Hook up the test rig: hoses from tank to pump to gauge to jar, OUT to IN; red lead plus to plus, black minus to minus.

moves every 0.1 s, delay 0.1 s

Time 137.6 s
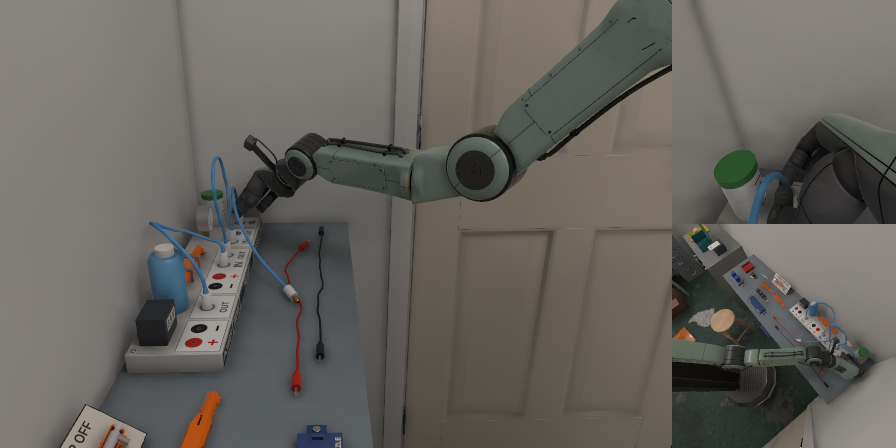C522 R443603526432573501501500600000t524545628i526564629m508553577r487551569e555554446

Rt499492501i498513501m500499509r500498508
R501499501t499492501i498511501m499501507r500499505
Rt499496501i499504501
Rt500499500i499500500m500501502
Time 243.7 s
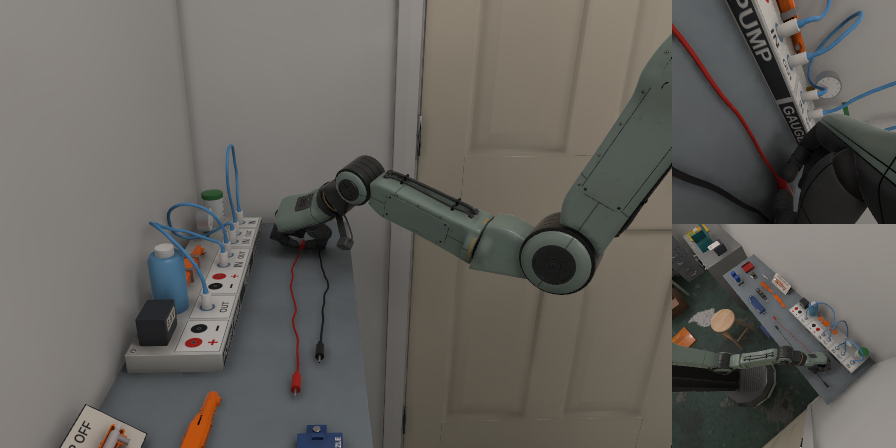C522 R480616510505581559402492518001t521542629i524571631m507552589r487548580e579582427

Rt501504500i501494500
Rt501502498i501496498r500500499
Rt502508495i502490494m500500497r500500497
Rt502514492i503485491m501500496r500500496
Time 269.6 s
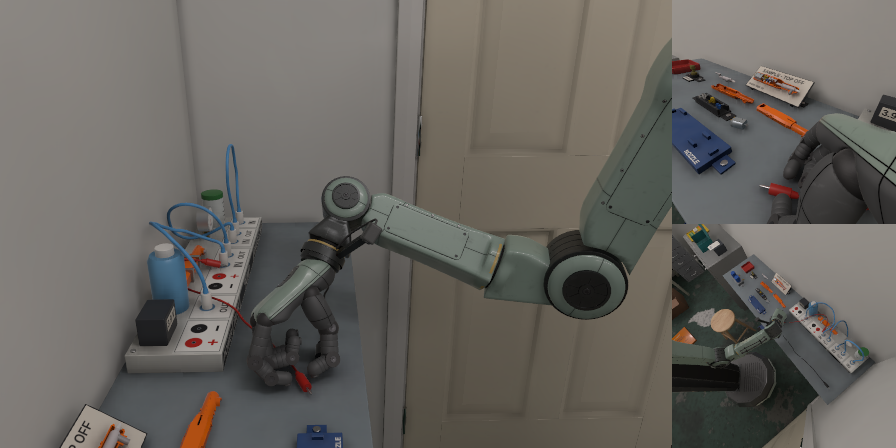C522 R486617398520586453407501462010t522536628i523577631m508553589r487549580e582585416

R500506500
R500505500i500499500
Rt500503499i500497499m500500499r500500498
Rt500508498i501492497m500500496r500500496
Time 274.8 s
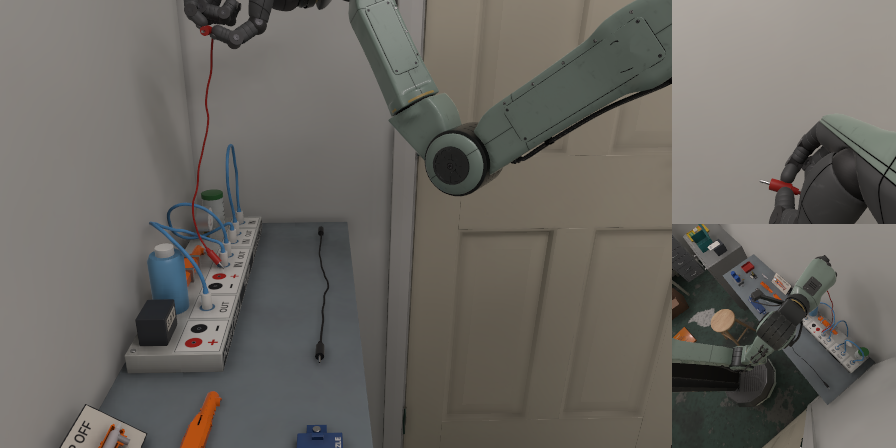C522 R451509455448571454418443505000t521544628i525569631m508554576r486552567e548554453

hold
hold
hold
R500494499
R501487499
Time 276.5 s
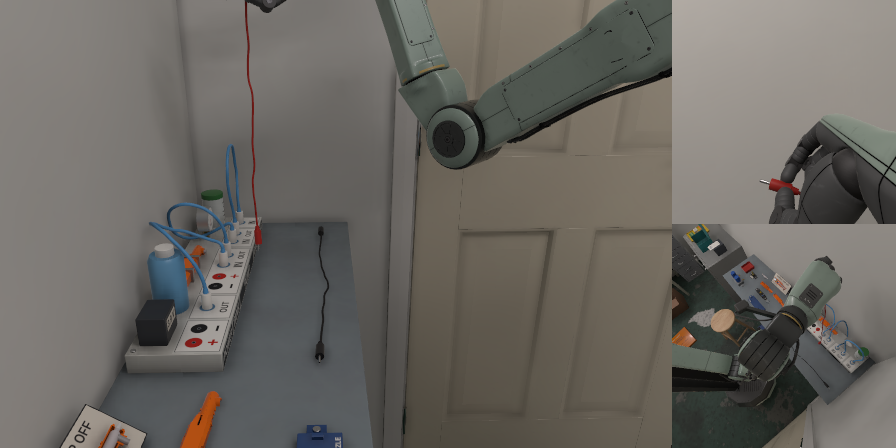C522 R464497469447571454418443505000t521544628i525569631m508554576r486552567e551547466

R517503520
R516502519
R516502519
R515503518
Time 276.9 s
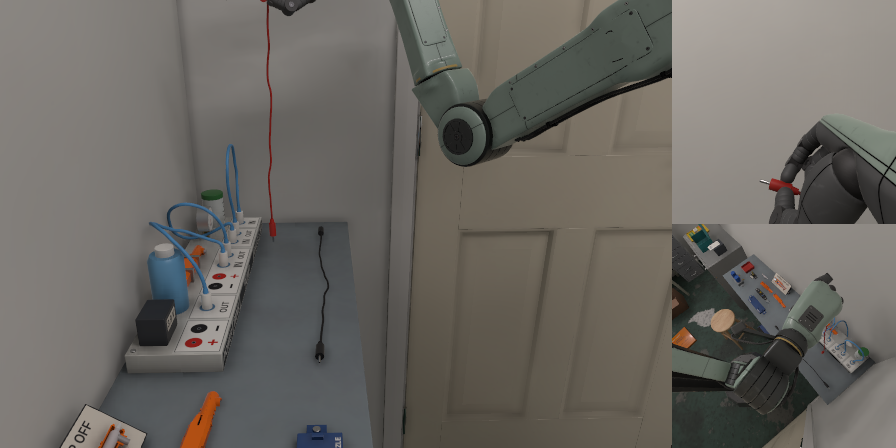C522 R472498478447571454418443505000t521544628i525569631m508554576r486552567e557548471

R512507514
R508511509
R504516504
R501519501501500499500
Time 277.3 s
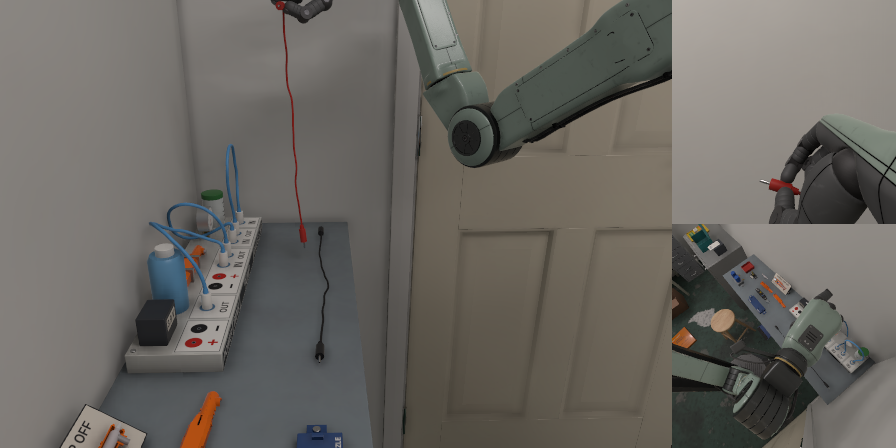C522 R476503483447571454418443505000t521544628i525569631m508554576r486552567e561550471

R500520500
R500519499
R500517499
R500512499
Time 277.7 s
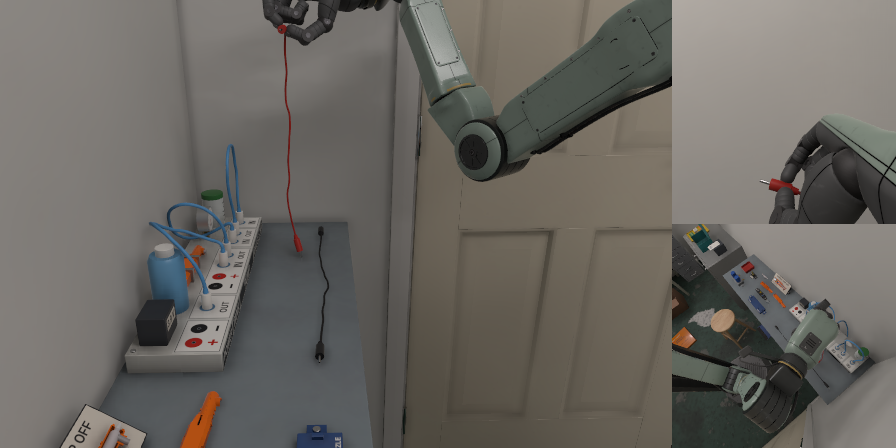C522 R476511483448572454418443504000t521544628i525569631m508554576r486552567e563555468

R500507500
hold
hold
hold
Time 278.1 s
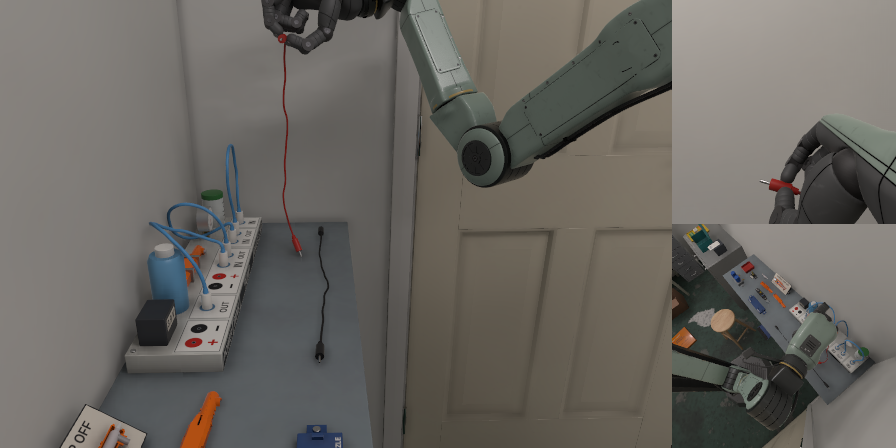C522 R476513483448572454418443504000t521544628i525569631m508554576r486552567e564556467

hold
hold
R500504492
R500509484
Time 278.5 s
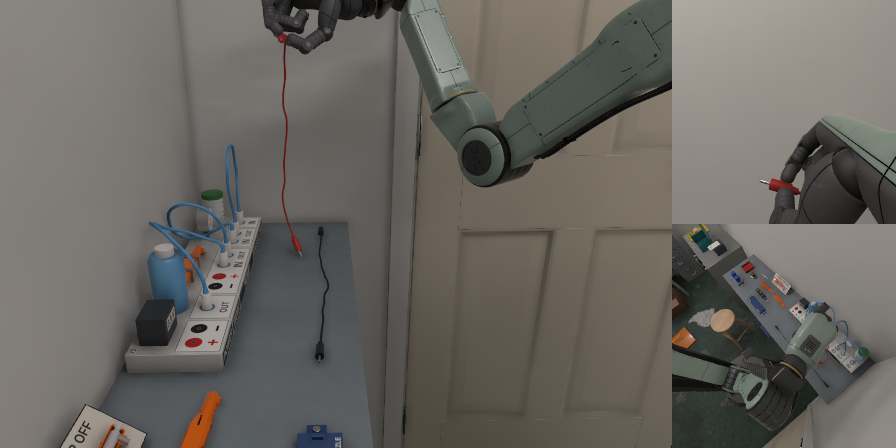C522 R476514481448572454418443504000t521544628i525569631m508554576r486552567e564557466

R499513476500500499500
R498515471500500498500
R498517468500500498500t501506497i501494497
R497516467500500498500t501507497i501493497
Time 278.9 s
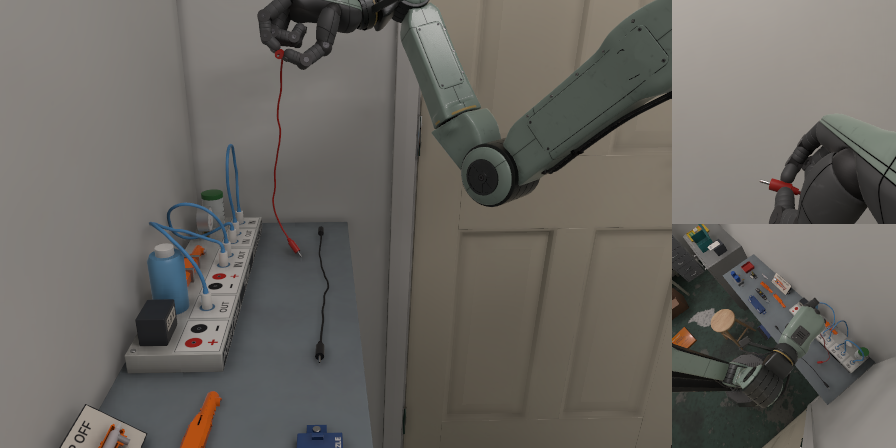C522 R475520469449573454417445505000t521544628i525569631m508554576r486552567e565564458

R496515465500500497500t501508496i501492496
R496515463500500497500t501510495i501491495
R495515461500499497500t502511495i502490495
R494514460500499496500t502512494i502489494
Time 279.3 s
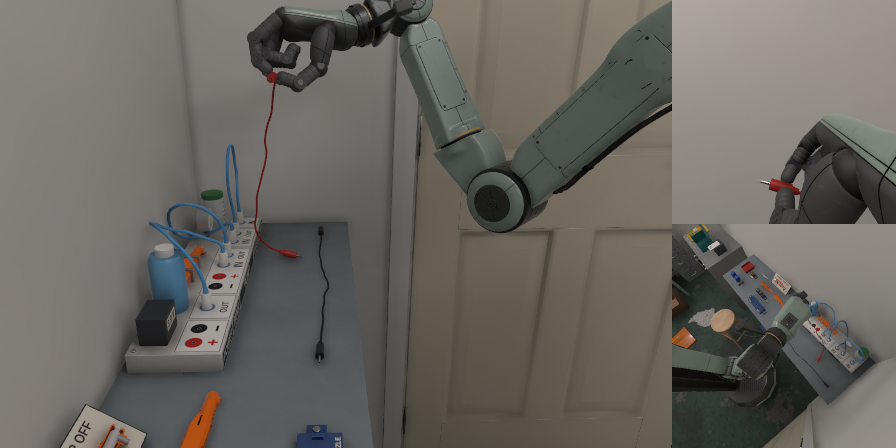C522 R473527453452575454414448504000t521544628i524569631m508554576r486552567e565570447

R494514462500500496500
R495513463500500497500t502512494i502488494
R496513464500500497500
R495514464499500497500
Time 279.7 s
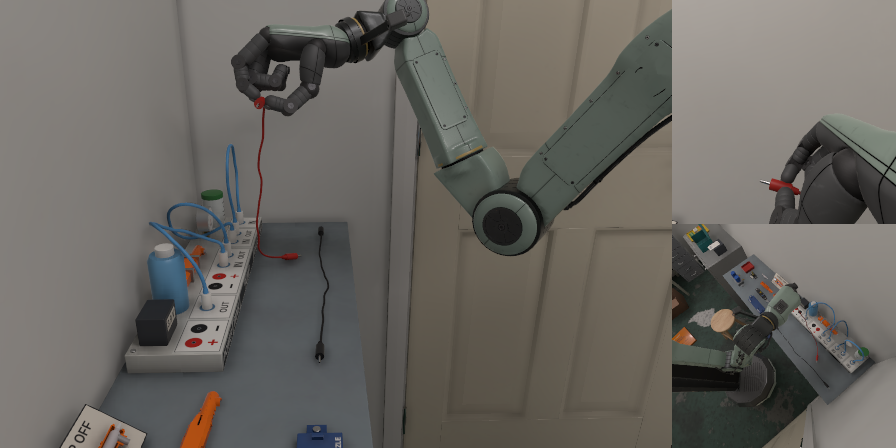C522 R471533436457578455412453505000t521544628i524569631m508554576r486552567e565574437

R495514465500500498500
R496514466500500498500t502511495i502490494
R496513466500500497500t501507497i501493497m500500499
R496513468500499497500t501506497i501494497
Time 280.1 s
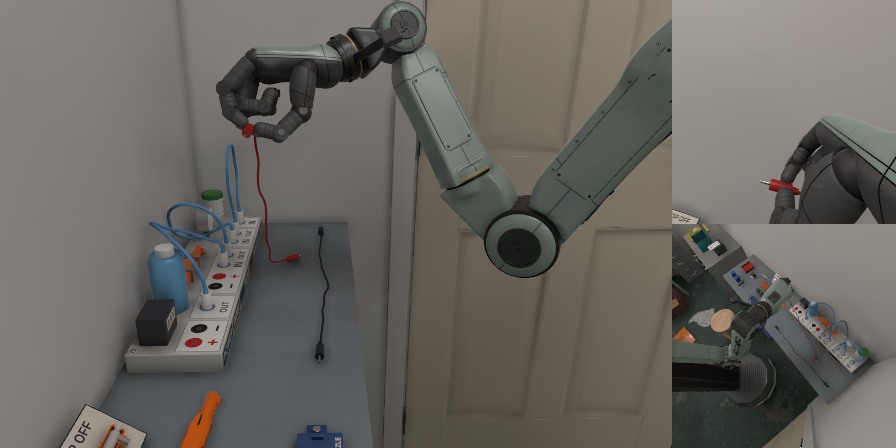C522 R469540421460579454410457505000t521544628i524569631m508554576r486552567e566577427

R497511473
R498509480500500499500
R499504489
hold
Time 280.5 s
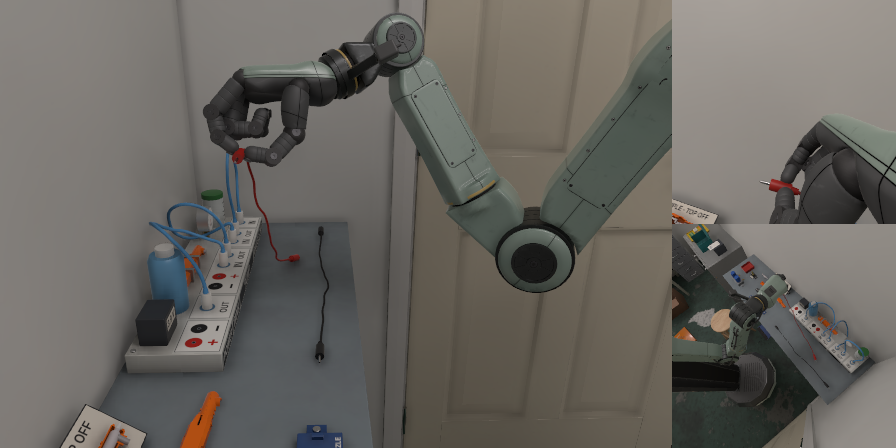C522 R468544411462580455409459504000t521544628i524569631m508554575r486552567e568579422

hold
hold
R500500500
hold
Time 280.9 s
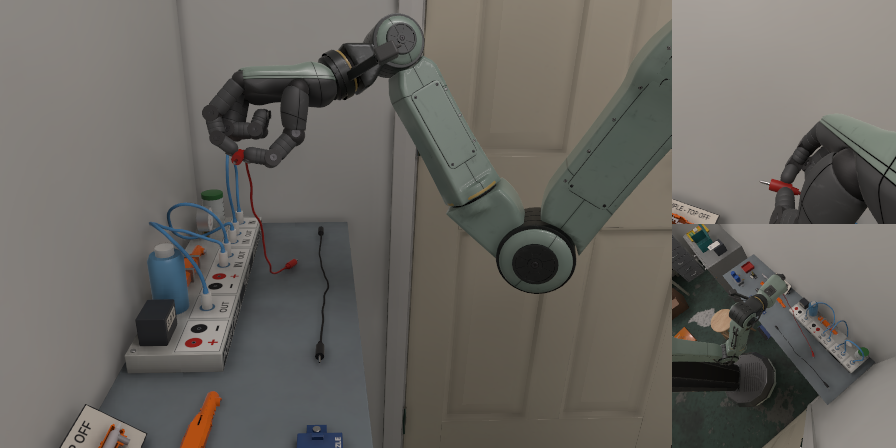C522 R468544412461580454409459504000t521544628i524569631m508554575r486552567e568579422

R501502500
R505513501500500499500
R510526502499500498500
R514538503499500497500
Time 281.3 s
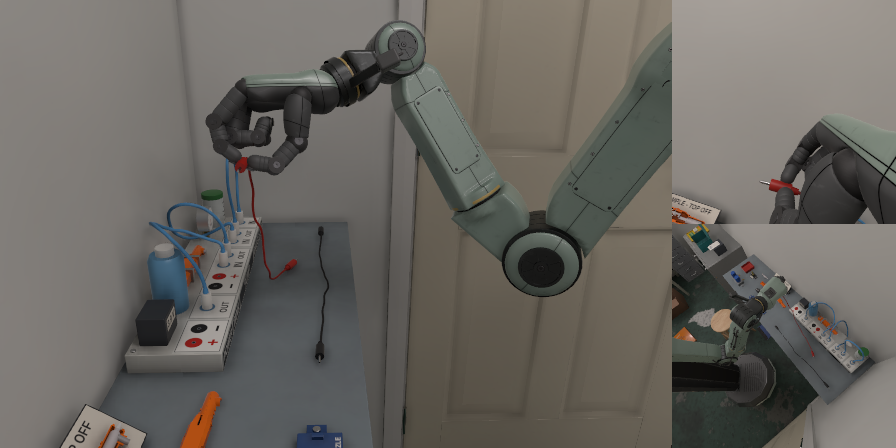C522 R470550412463581454408460504000t521544628i524569631m508554575r486552567e573581421

R517546504499500497500
R517550504499500497500
R514551504500500497500
R506550504500500496500m500500501
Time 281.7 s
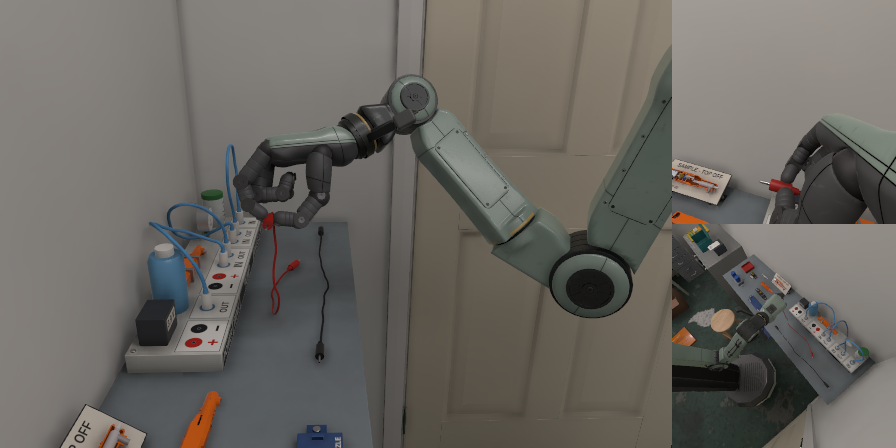C522 R477571414466582453407464505000t521544628i524569631m508554575r486552567e589586416

R499548503500500496500
R492545503500500497500t501508497i501492496
R486543502500500498500t502509496i502491495
R480537501t502510495i502490494
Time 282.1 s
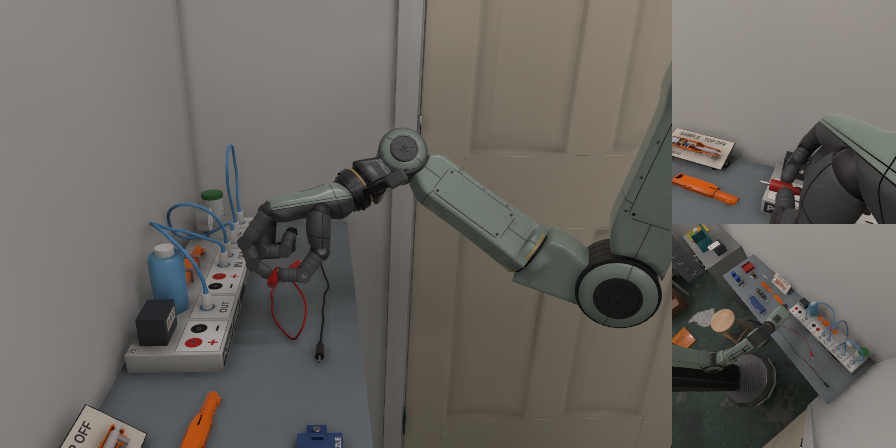C522 R474592415471583452405469505000t521544628i524569631m508554576r486552567e593587414

R477530501501501499500t502511494i502489494
R474522501t502512493i503488493
R472516500t502512494
R475513500i502488493
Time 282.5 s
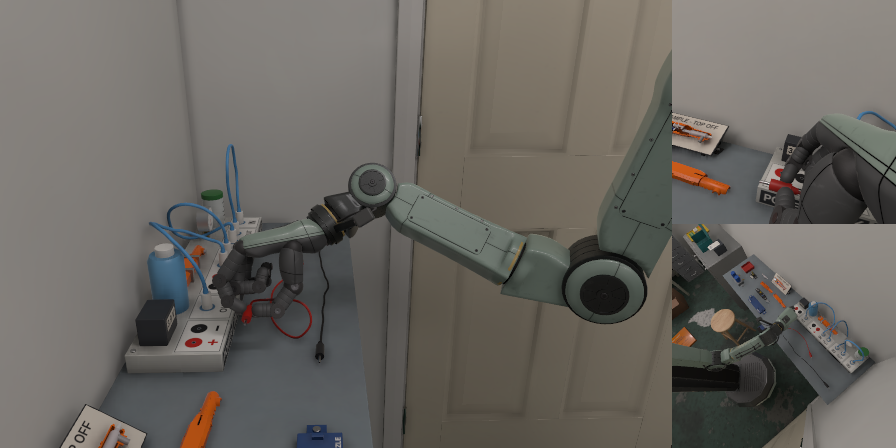C522 R463603415472583453405470505000t521544628i527569631m508554576r486552567e587586416

R481513500
R490511500
R496509500500500500500
R499505500t502510495i502490495
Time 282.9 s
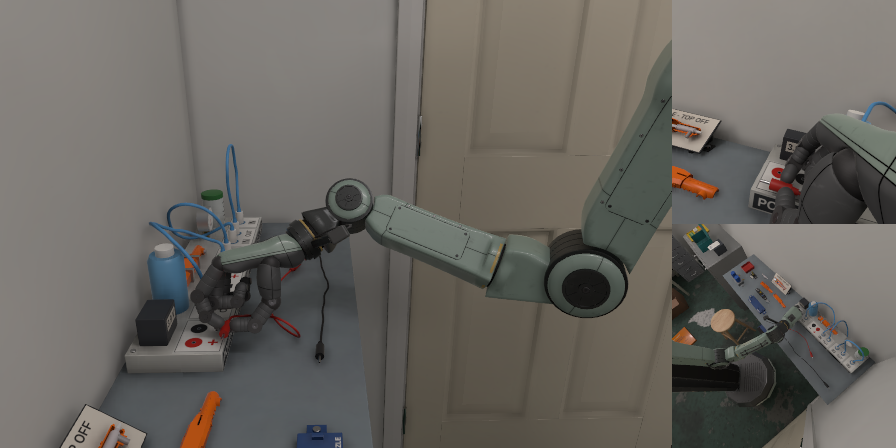C522 R458608415472584453405470505000t521544628i524569631m508554576r486552567e583585417

Rt501507497i501493497m500500499
Rt501505497i501494497
hold
hold
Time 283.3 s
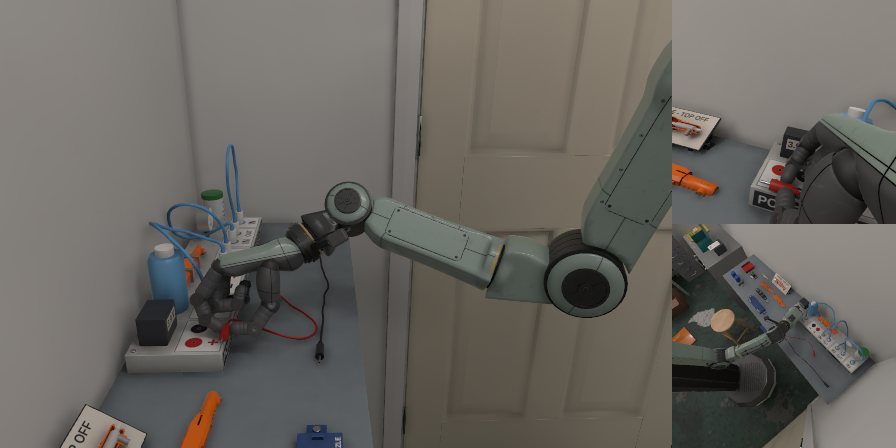C522 R458608415472584453405470505000t521544628i525569631m508554575r486552567e583585417

hold
R500503500t501505498i501495498
R500505500t501504498i500496498m500500501
R500505499r500499501
R500505500t501504499m500500502r500499502
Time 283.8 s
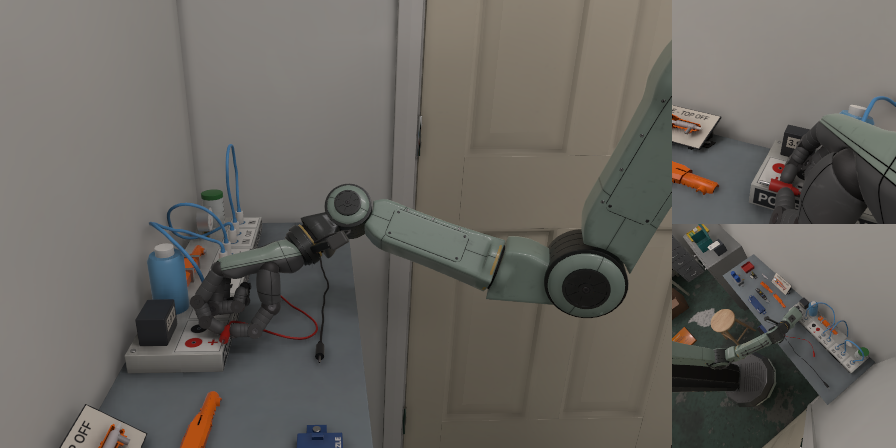C522 R458609415472583453405470505000t521544628i524569631m508554576r486552567e583585417

R500506500t501504499i501496498
R500507500
R500508500i501495498m500500499r500500499
Rt501505498
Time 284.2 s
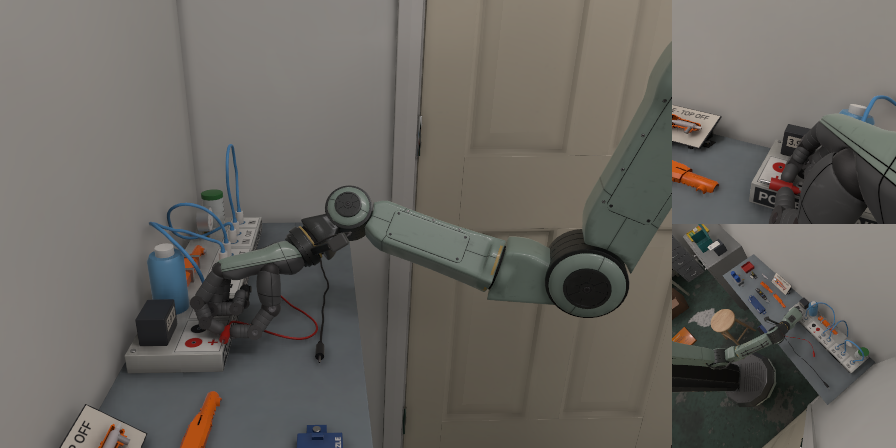C522 R458610415471583453405470505000t522544627i525569630m508554577r486551569e583585417

hold
Rt500505499
hold
hold
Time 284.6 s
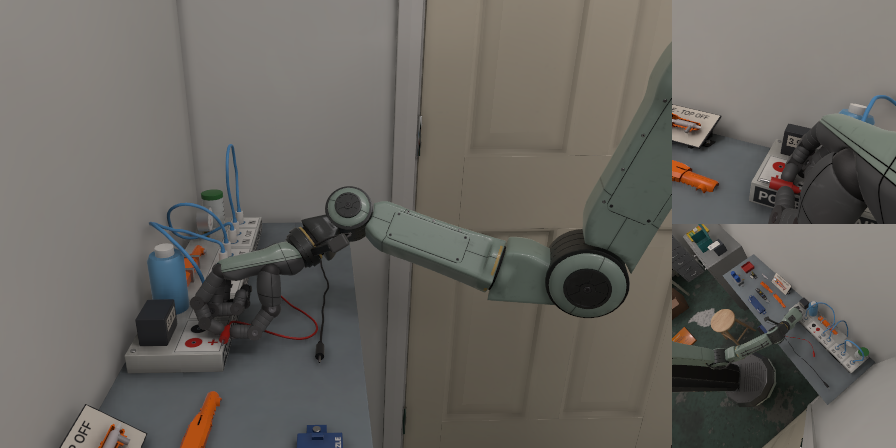C522 R458610415471583453405470505000t522544627i525569630m508554576r486551568e583585417

Rt500503499i500495499
Rt500503500i500496500
R500508500t500502500m500500502r500500501
Ri501497499m500499503r500499502
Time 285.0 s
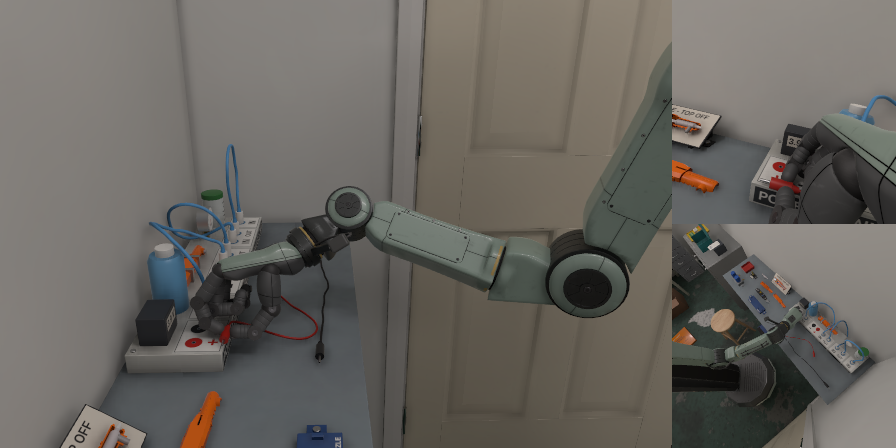C522 R458610415471583453405470505000t522544627i524569630m508554576r486551568e583585417

Rt500501500m500499504r500499503
Ri500497500m500499503r500499503
Rt500501501m500500503r500499503
Ri500497500r500499503
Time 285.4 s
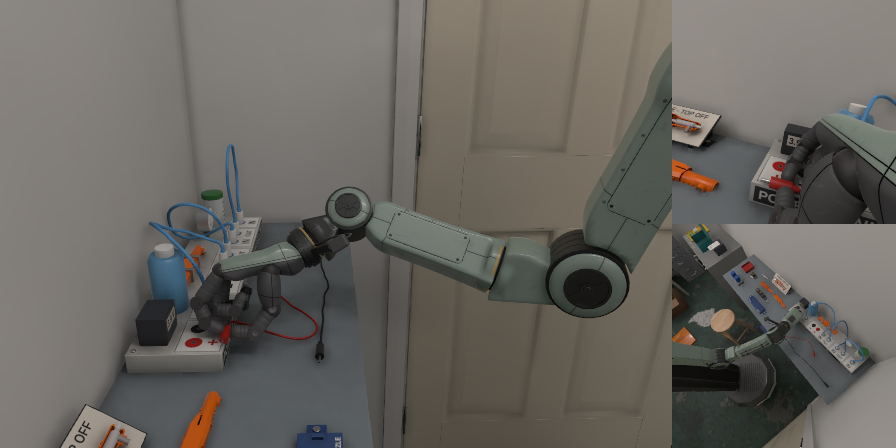C522 R458610415471583453405470505000t522544627i525570630m508553580r486550571e583585417

Rm500500502
Rt500503499i501495498m500500502r500500502
R501505499t501510496i502489495r500500501
R501504499t502517492i503482491m500500499r500501499
R501503500t503521489i504479488m500500496r500501497
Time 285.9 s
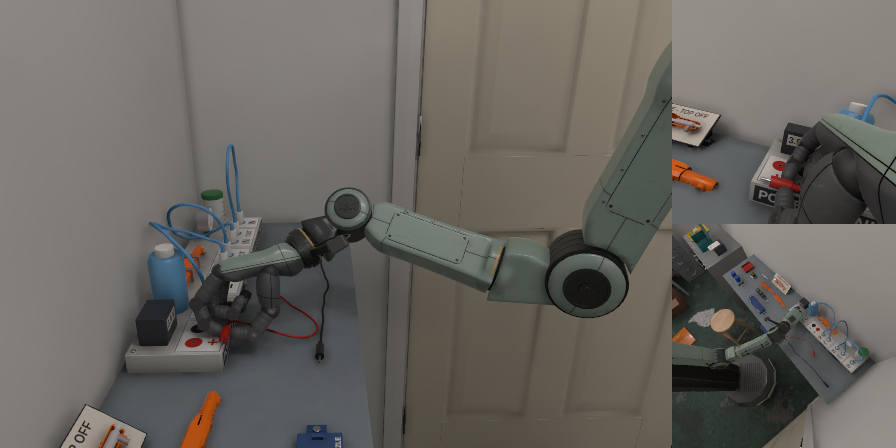C522 R458611415471583453405470505000t522544628i525570630m508553583r486549574e583585417

R500502500i503479488
R500500500m500500496r500501497
R500498500m500501497r500501497
R500494500r500501497
